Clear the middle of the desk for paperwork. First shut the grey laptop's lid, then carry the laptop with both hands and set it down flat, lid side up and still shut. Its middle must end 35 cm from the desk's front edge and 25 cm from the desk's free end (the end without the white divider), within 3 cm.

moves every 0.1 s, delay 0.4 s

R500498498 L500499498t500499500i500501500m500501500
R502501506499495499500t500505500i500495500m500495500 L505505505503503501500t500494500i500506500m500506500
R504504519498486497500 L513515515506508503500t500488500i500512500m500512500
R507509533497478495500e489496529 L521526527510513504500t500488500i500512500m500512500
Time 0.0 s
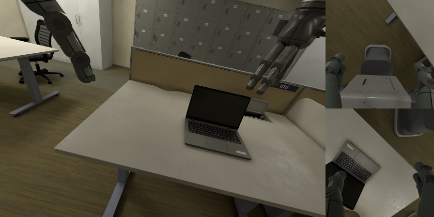C532 R573518330500600500420500440126t500425646i512574647m488574647e626503265 L466516279500600500580500560126t500575645i512426647m488426647e414491207

R509511542497472493500t500504500i500496500m500496500e485494531 L526533536514516504500t500490500i500511500m500511500
R510512546498469492500i500496500m500496500e483495533 L529535538516517503500t500493500i500511500m500511500e501515526
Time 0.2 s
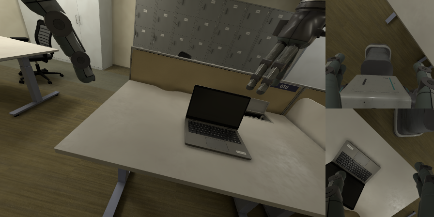C532 R574519331501600499422500438126t500426646i512573647m488573647e626503266 L467516280500600501581500559126t500573646i512428647m488428647e414491208

R510512547498467491500t500503500i500496500m500496500 L530536538517518502500t500495500i500511500m500511500
R510512547499466491500t500501500i500501500m500501500 L530537538517519501500t500495500i500511500m500511500
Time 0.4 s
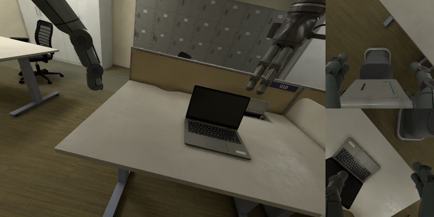C532 R575521338504600497432501427121t500430646i512569647m488569647e624503272 L471522286497600508586498551111t500565646i512437647m488437647e416491211

R511512548501465490500t500509502i500493501m500493501e480491522 L530538539518519500500t500494500i500511500m500511500
R512512548502466491500t500501500i500499500m500499500e482492517 L530538540518519499500t500493500i500510500m500510500
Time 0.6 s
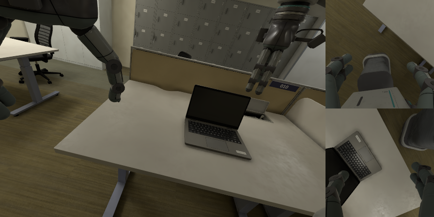C532 R578523348510599496450502413117t500432646i512566647m488566647e621501278 L477529294496598519592496540100t500560646i512442647m488442647e416493216

R511511547504466491500t500507501i500494501m500494501 L530538540517519497500t500492500i500504500m500504500
R511513547505466491500t500517501i500487501m500487501 L529538540517519496500t500491500i500504500m500504500
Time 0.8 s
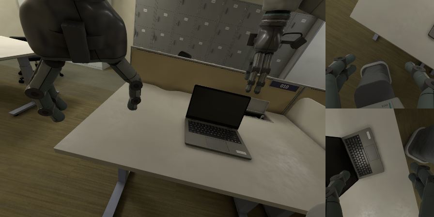C532 R580526358517598498472503404114t500433646i512565647m488565647e618501284 L484537303498595531596493526091t500557646i512449647m488449647e417497221

R512513548506466492500t500498499i500502499m500502499 L529539541517519495500t500491500
R512512548506466492500t500493498 L529539542517519493500t500494499i500508499m500508499
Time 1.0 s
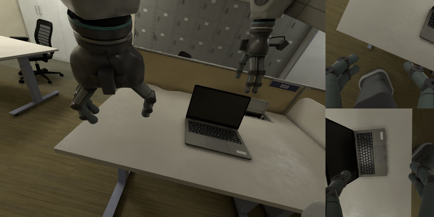C532 R583530371525597505503505400107t500437647i512562648m488562648e614499288 L492548314506589545599490508078t500552646i512457647m488457647e417500225

R512511546507466493500 L528538541516519492500t500502500i500501500m500501500
R512511547508465494500 L528540541515519491500t500499500e499551529
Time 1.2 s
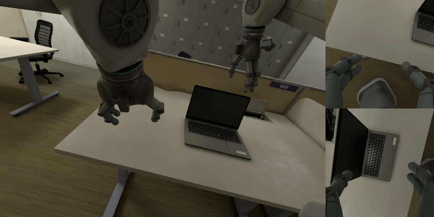C532 R585532379527595512522506403100t500442647i512559648m488559648e613500291 L497554321512585551599487497074t500548646i512457647m488457647e417506231

R513512548509465495500 L528540542515519490500t500499500
R513512546509467496500i500501500m500501500 L528539542514518490500
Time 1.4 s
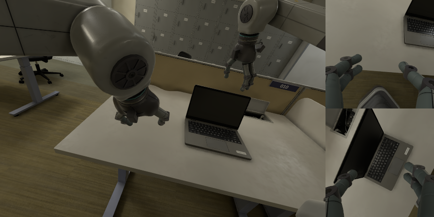C532 R588536390528593522545508411102t500440647i512560648m488560648e613503294 L503562330523578558597484482067t500543646i512460647m488460647e416513236

R512511543510468497500 L527537541513518489500
R510509538509472499500 L523533537511516489500
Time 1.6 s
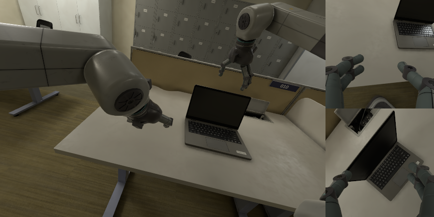C532 R591539403524590536570509429111t500435645i512563647m488563647e615507297 L511572341540568562591480463067t500544646i512460647m488460647e416523242

R509507532508476499500 L519529532509513490500
R508506526506480499500 L515524526507511491500e530567508
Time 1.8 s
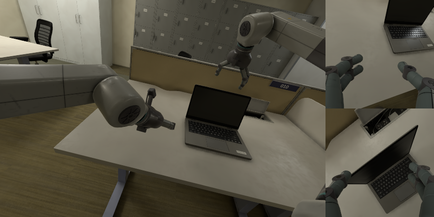C532 R593541410519588544582510443111t500435645i512563647m488563647e617512299 L516578347549561562586479453066t500543646i512460647m488460647e417536248

R506504520505484500500 L512518519505509493500
R504502512504490500500 L508512512504505495500
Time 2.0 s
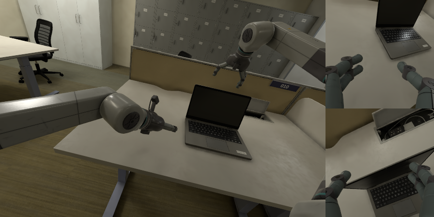C532 R595543419510585552592513462112t500435645i512564647m488564647e619518302 L522585355561553559577477441066t500543646i512460647m488460647e420554252

R501500504502496500500
L500499499501500499500
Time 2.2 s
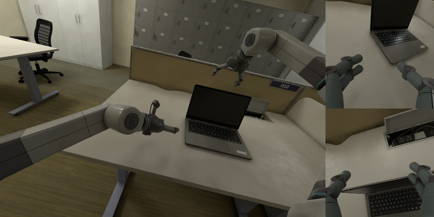C532 R597545425502583556596513477112t500435645i512564647m488564647e620522304 L526590361569546556571475434066t500543646i512460647m488460647e426568254

hold
hold
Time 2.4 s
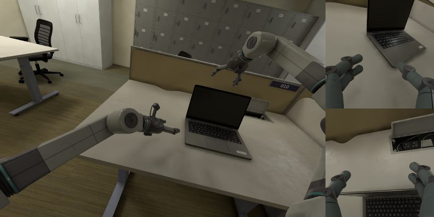C532 R598547429497581558598514486112t500435645i512564647m488564647e620525306 L528594364573541554566474430066t500543646i512460647m488460647e430575255

L500498499
R501499497
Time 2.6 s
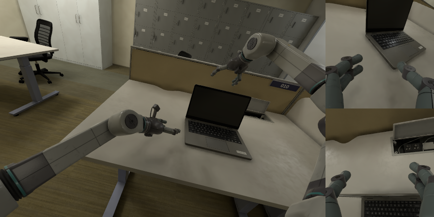C532 R597546429497581559598514486112t500435645i512564647m488564647e620525306 L528594364573541554566474430066t500543646i512460647m488460647e431576255

R500498495 L500496497
R500497495
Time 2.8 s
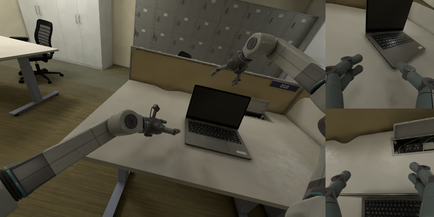C532 R597546430497581559598514486112t500435645i512564647m488564647e620525306 L528594364574541554566474430066t500543646i512460647m488460647e431576255

hold
hold
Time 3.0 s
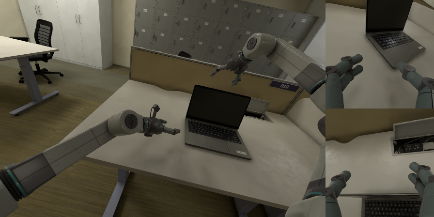C532 R597546429497581559598514486112t500435645i512564647m488564647e620525306 L528594364573541554566474430066t500543646i512460647m488460647e431576255

hold
R500510498
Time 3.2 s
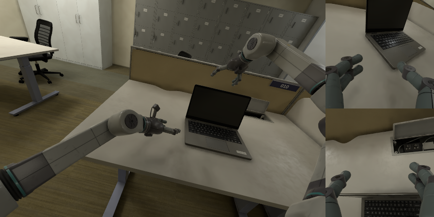C532 R597546429497581559598514486112t500435645i512564647m488564647e620525306 L528593364573541554566474430066t500543646i512460647m488460647e431576255

R499521496
R499526489
R497521480
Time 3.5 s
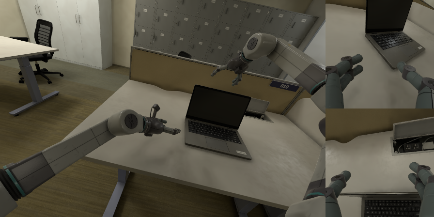C532 R597546429497581558598514486112t500435645i512564647m488564647e620525306 L528593364573541554566474430066t500543646i512460647m488460647e431576255

R494509471e516509484
R494498464e514493477 L499497498
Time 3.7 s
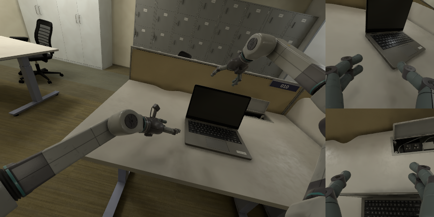C532 R597549429497581558598514486112t500435645i512564647m488564647e622528306 L528593364573541554566474430066t500543646i512460647m488460647e431576255

R494495457499501500500
R493499452e515493470
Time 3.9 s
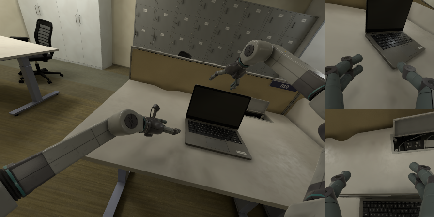C532 R597555427497581559598514486112t500435645i512564647m488564647e626532303 L528593364573541554566474430066t500543646i512460647m488460647e431576255

R493504451e514494468
R493509452e512493467
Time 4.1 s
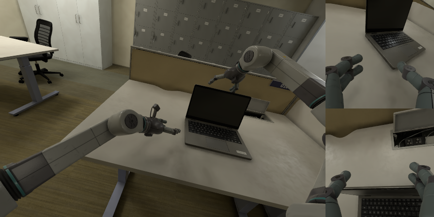C532 R596556421497580559598514487112t500435645i512564647m488563647e629531297 L528593364573541554566474430066t500543646i512460647m488460647e430575254

R494514453
R494518456m500501500
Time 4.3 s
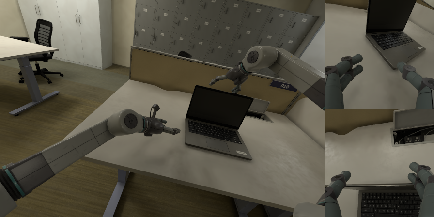C532 R595555413497580560598513487112t500435645i512564647m488564647e632529290 L527593364573541554566474430066t500543646i512460647m488460647e430576255

R494522458498502502500
R494525459496501503500
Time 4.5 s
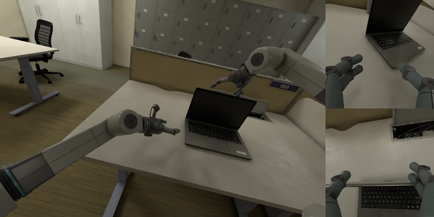C532 R593556404497580560598513487112t500435645i512564647m488564647e635527283 L528593364574541554566474430066t500543646i512460647m488460647e431576255

R495528462493500503500
R495530464491500504500
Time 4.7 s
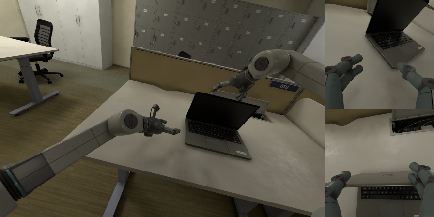C532 R592558395498581559598512487112t500435645i512564647m488563647e637525276 L528593364573541554566474430066t500543646i512460647m488460647e431576255

R495533467489500504500
R496536471489500503500
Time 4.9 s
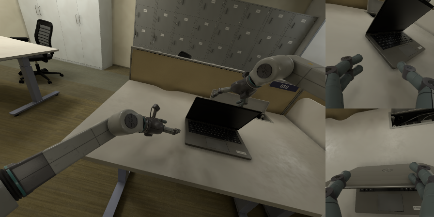C532 R591563387498581558598512487112t500435645i512564647m488564647e638524269 L528593365573541554566474430066t500543646i512460647m488460647e431576255

R496539474489500503500
R497540478489500503500
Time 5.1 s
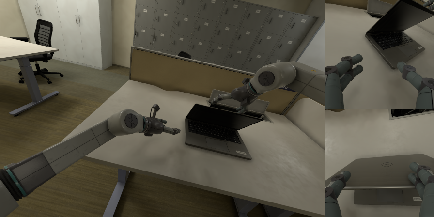C532 R590569379497584554598512487112t500435645i512564647m488564647e639525265 L528593365573541554566474430066t500543646i512460647m488460647e431576255

R498538483489500503500
R498537487490500503500
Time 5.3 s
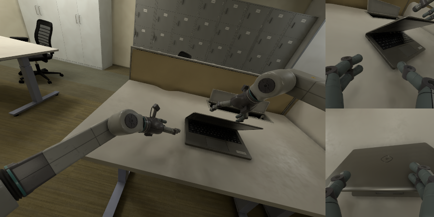C532 R589575373495588548598513487112t500435645i512564647m488565647e639525263 L528593365573541554566474430066t500543646i512460647m488460647e431576255

R499533491492500502500m500499500
R500528494494500502500e501508514
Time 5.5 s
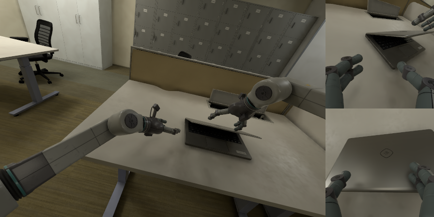C532 R588583368494591542598513487113t500435645i512564647m488565646e640525262 L528593365573541554566474430066t500543646i512460647m488460647e431576255

R500521497496501502500
R500515498m500498501
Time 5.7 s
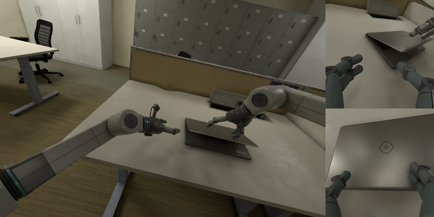C532 R587593365492594534598513487113t500435645i512564647m488566646e640526264 L528593365573541554566474430066t500543646i512460647m488460647e431576255

R501509499m500497501
R500505499
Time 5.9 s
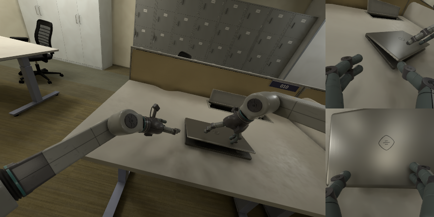C532 R587598364492595530598513487113t500435645i512564647m488566646e640527266 L528593365573541554566474430066t500543646i512460647m488460647e431576255

Rm500496501
Rm500496502
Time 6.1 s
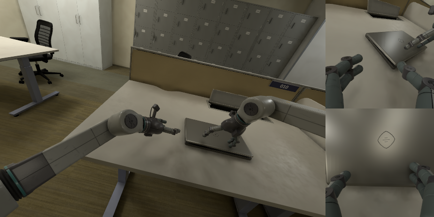C532 R587602364491596528598513486113t500435645i512564647m488566646e640528268 L527593365573541554566474430066t500543646i512460647m488460647e431576255

R501504499
R501495499500502503500m500495502
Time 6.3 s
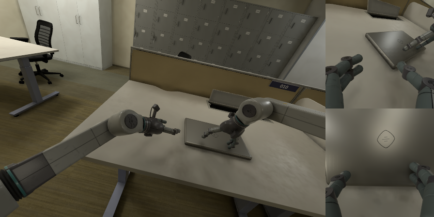C532 R587602364492596528598512486113t500435645i512564647m488566645e640528268 L527593365573541554566474430066t500543646i512460647m488460647e431576256

R500481499499504503500m500495502
R509471502498513502500m500496502
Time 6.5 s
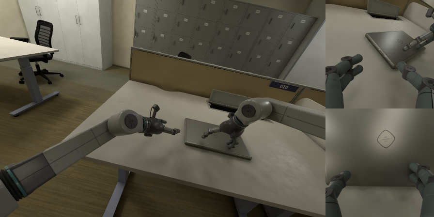C532 R587602364493596528598512486113t500435645i512564647m488566645e640528269 L527593365573541554566474430066t500543646i512460647m488460647e431576256

R523472503496524500500m500501500
R537481505494531500500
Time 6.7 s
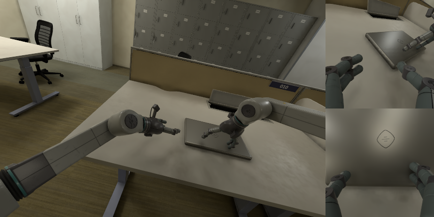C532 R587602364493596527598511486113t500435645i512564647m488565646e640527268 L528593365573541554566474430066t500543646i512460647m488460647e431576256

R545491508493533501500m500503499
R549497509492534502500e495496512
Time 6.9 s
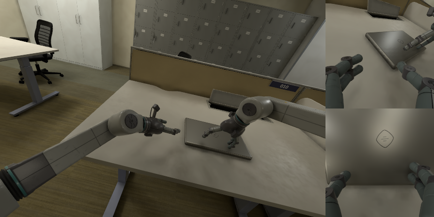C532 R587598364492596526597513482111t500435645i512564647m488562647e639526267 L528593365573541554566474430066t500543646i512460647m488460647e431576255

R550499509492535502500e496499515
R549499509493534503500
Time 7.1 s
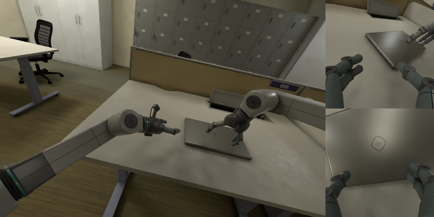C532 R596593365499597523589511457111t500435645i512564647m488562647e638523267 L527593365573541554566474430066t500543646i512460647m488460647e431576255

R549499508494534504500
R549503507494534504500
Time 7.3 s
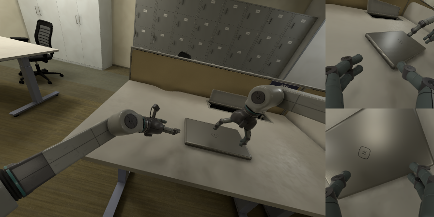C532 R606592367502599517576509435112t500435645i512564647m488564647e637521269 L527593365573541554566474430066t500543646i512460647m488460647e431576255

R543509506495530504500
R538514506496528505500
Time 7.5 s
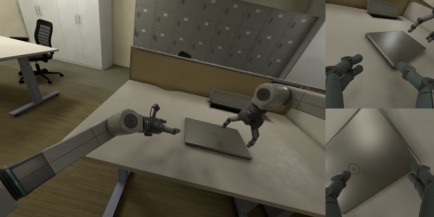C532 R616592369503599511557507418112t500435645i512564647m488564647e636521271 L528593364573541554566474430066t500543646i512460647m488460647e431576255

R530515505497523504500
R524514503498519503500
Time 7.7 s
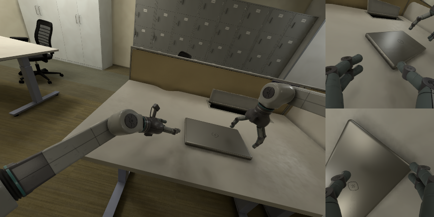C532 R624593370502600507541505409112t500435645i512564647m488564647e636521274 L527593364573541554566474430066t500543646i512460647m488460647e431576255

R518511502499515503500
R512506500500510502500
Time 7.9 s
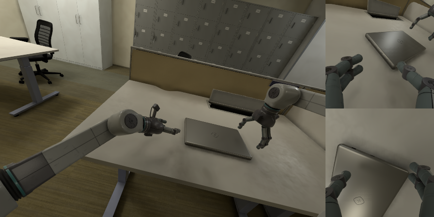C532 R635596372499600502515502401112t500435645i512564647m488564647e635523277 L527593364573541554566474430066t500543646i512460647m488460647e431576255

hold
R501499499
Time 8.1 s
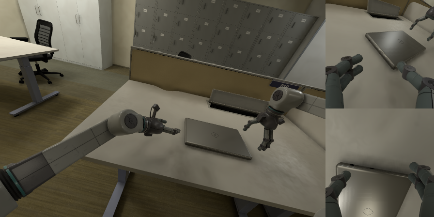C532 R639599373497600500503500400112t500435645i512564647m488564647e635525279 L527593364573541554566474430066t500543646i512460647m488460647e430576255

hold
hold
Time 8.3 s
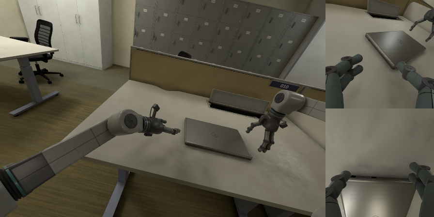C532 R643601373495600500493500400112t500435645i512564647m488564647e636526280 L527593364573541554566474430066t500543646i512460647m488460647e430576255

hold
R499497498500501500500
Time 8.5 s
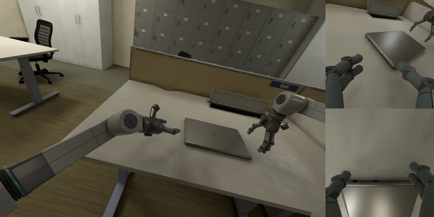C532 R643602373494600500491500400112t500435645i512564647m488564647e636526280 L527593364573541554566474430066t500543646i512460647m488460647e430576255

R499497499
R499497499
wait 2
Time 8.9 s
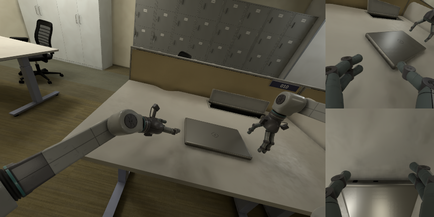C532 R644602374495600500491500400112t500435645i512564647m488564647e636526280 L527593364573541554566474430066t500543646i512460647m488460647e430576255

R500499499 L500499498
R497506498 L501502498
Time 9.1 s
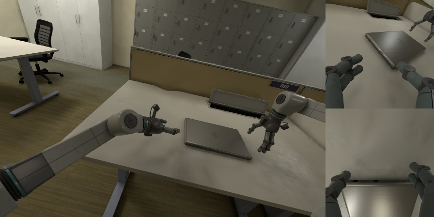C532 R643602374495600500490500400112t500435645i512564647m488564647e636526280 L527593364573541554566474430066t500543646i512460647m488460647e430576255

R494513498 L501505499
R489516498 L502507500
R485515499 L502508499500501500500
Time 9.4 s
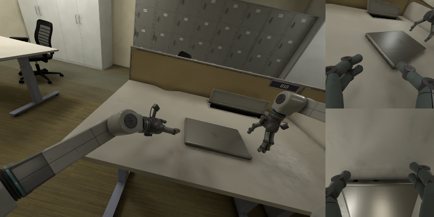C532 R643602374495600500490500400112t500435645i512564647m488564647e636526280 L527593364573541554566474430066t500543646i512460647m488460647e430576255

R480509502500498500500 L503510499
R477502506500496500500e499508511 L502510499
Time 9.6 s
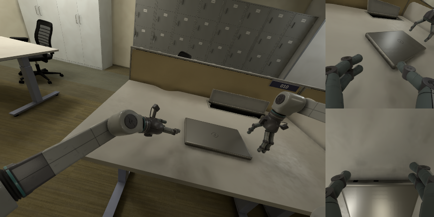C532 R643604374495600500490500400112t500435645i512564647m488564647e636527281 L528594364573541554566474430066t500543646i512460647m488460647e431577255

R477498510500494500500e498510514 L502509499
R475498513501493500500m500499500 L502509499
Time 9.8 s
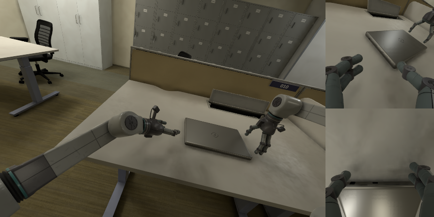C532 R639608374495600500490500400112t500435645i512564647m488564647e636527281 L528597365574541554566474430066t500543646i512460647m488460647e432578255

R473498514501492500500 L502509499500501500500
R472498513500491501500 L502507500
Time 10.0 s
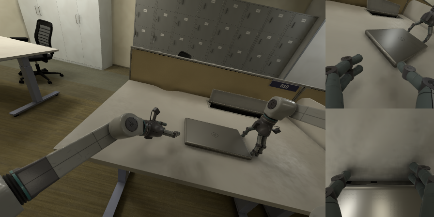C532 R636609375495600500492500400112t500435645i512564647m488564647e636528282 L529599365574541553566474429066t500543646i512460647m488460647e433580255

R472498512500491501500t500498500m500498500 L502505500
R474498510500491501500 L505503499
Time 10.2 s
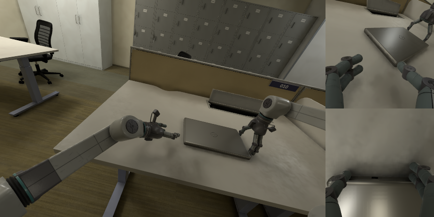C532 R632609377495600500496500400112t500435645i512564647m488565646e635529285 L529601365574541554566474429066t500543646i512460647m488460647e433581255

R477498508500492500500 L505501498
R480498506500493500500 L505500499
